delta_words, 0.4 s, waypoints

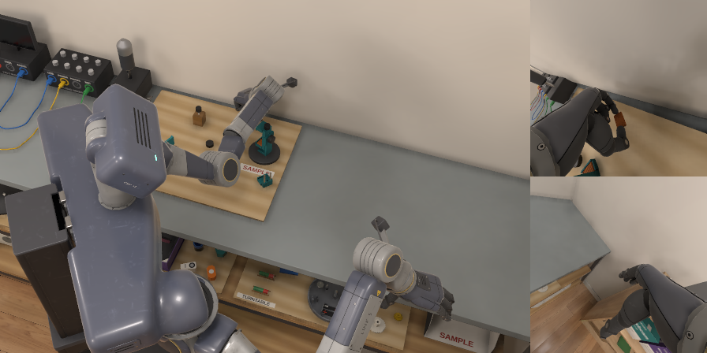R 340 1126 576, 0 100 0, 100 0 5, 96, tips 15 -12 123, 21 106 124, 4 106 125, -13 107 122, -28 104 102. L -1 1393 1374, 0 100 0, 54 0 -84, 15, tips 17 -26 107, 17 -66 108, 6 -45 64, -10 -42 58, -22 -41 52. Base. Camera 2255, 2 78 63, 100 -3 0

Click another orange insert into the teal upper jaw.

R near 1 tipaway 0 L left 9 up 70 near 74 cw 27 close 15t500498499i500504498m500500500r500500500l501501501 B500500500
